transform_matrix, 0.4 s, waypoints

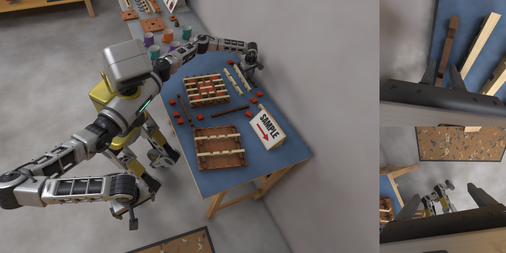R 314 -345 192, 0 0 -100, -50 -86 0, 110. L 395 685 26, 13 16 -98, -63 -75 -21, 32. Base. Camera 548 -437 983, -25 50 -83, 87 49 3
right matrix: 0.864 -0.503 -0.003 0.314 -0.503 -0.864 0.002 -0.345 -0.004 0.000 -1.000 0.192; gripper: 0.110
left matrix: 0.766 -0.629 0.134 0.395 -0.643 -0.749 0.157 0.685 0.002 -0.206 -0.978 0.026; gripper: 0.032
base: 0.000 0.000 0.000

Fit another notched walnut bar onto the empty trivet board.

right matrix: 0.864 -0.503 -0.003 0.314 -0.503 -0.864 0.003 -0.345 -0.004 0.000 -1.000 0.192
left matrix: 0.766 -0.629 0.136 0.395 -0.643 -0.749 0.157 0.685 0.003 -0.207 -0.978 0.023
